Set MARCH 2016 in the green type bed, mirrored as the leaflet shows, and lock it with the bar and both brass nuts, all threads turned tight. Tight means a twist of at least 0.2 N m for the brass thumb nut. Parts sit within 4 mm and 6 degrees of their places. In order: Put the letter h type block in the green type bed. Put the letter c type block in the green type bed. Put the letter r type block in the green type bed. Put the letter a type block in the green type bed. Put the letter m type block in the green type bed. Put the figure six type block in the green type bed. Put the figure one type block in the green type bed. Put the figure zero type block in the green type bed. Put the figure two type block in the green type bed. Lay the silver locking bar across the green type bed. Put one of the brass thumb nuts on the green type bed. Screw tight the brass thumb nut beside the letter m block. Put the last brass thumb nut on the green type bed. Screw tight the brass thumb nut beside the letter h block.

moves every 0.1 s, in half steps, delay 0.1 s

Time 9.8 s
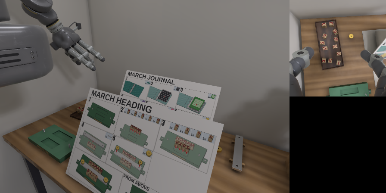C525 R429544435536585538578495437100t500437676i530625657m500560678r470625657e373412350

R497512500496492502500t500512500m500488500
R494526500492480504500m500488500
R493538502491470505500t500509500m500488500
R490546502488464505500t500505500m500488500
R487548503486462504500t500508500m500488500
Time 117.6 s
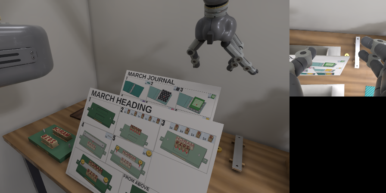C525 R564531385528588538586495449090t500442676i530556678m500556678r470622659e480398340

R503500497 B499500506
R505500494 B499500507
R508500491500502500500 B499500508
R509500489 B499500510
R511500488500504500500 B499500511
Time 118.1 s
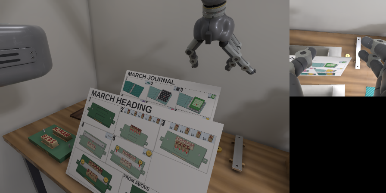C525 R563532387527588538586495450090t500442676i530556678m500556678r470622659e480398340

R513500485500504500500 B498500512
R516500482500504500500 B498500513
R516498480500504500500 B498500515
R518498478500506500500 B498500516
R519500477500506500500 B498500517
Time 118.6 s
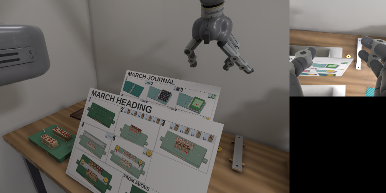C525 R562531388527588539587495451090t500442676i530556678m500556678r470622659e478398341

R523500474500506500500 B498500517
R524500473501506499500 B498500518
R525500471501508499500 B498500520
R525500468500508500500 B497500521
R527498470500508500500 B497500521
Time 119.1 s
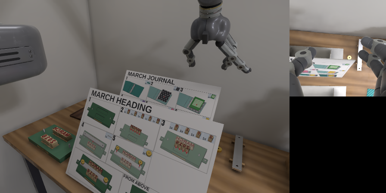C525 R561532389527588539587495451090t500442676i530556678m500556678r470622659e477399342

R529500467500508500500 B497500521
R530502464500508500500 B497500522
R529500463500508500500 B497500523
R530498464499508498500 B497500524
R532500463499510498500 B497500524
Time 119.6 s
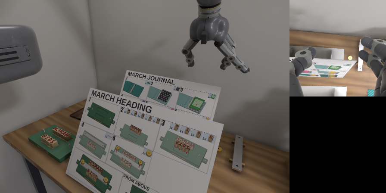C525 R560532390526588540588495452090t500442676i530556678m500556678r470622659e475400343

R532500462500510500500 B497500524
R533500460500510500500 B497500524
R535500459500510500500 B497500524
R534500461500510500500 B497500524
R534500460500510500500 B497500524
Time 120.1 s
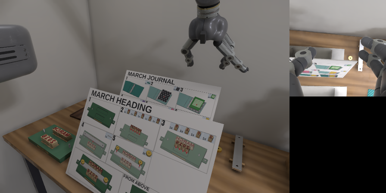C525 R560531391527588539588495452090t500442676i530556678m500556678r470622659e473401344

R534500459500508500500 B497500524
R533498461500508500500 B497500524
R533498460500510500500 B497500524
R532500461500510500500 B497500523
R534500461499510498500 B497500522
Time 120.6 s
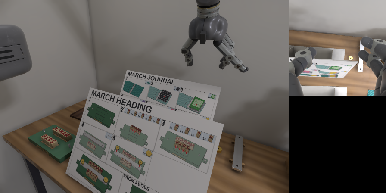C525 R559531391526588539588495453090t500442676i530556678m500556678r470622659e472403345

R534500460499510498500 B497500522
R531500462500508500500 B497500521
R530500463500508500500 B498500520
R530500464500508500500 B498500520
R530500467500508500500 B498500519
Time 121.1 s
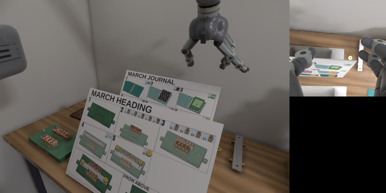C525 R560531390527588539588495452090t500442676i530556678m500556678r470622659e471404345

R528500468500508500500 B497500518
R526498467500508500500 B497500517
R525498468500508500500 B498500516
R524500471500508500500 B499500514
R521502474499506498500 B499500513
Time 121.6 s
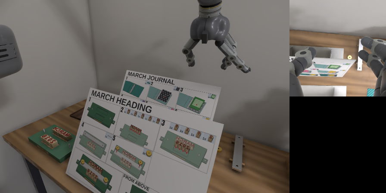C525 R561531389527588539587495452090t500442676i530556678m500556678r470622659e470405345

R521500475499506498500 B498500512
R518500476500506500500 B498500511
R517500479500504500500 B499500510
R516500481500504500500 B499500508
R514500484500504500500 B499500507
